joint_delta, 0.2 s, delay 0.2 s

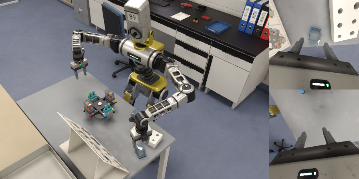R joints 88 70 -77 123 -84 99 -31, 356 -279 180, 0 0 -100, 99 -11 0, 56. L joints 98 59 -109 84 -85 79 -90, 487 372 92, 0 0 -100, -92 40 0, 68. Torso joints 384. Base. Camera 1168 877 1202, -59 -49 -64, -65 76 2

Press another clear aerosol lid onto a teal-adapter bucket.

R474685514543504487358500 L500500500499500500500500 B500500500
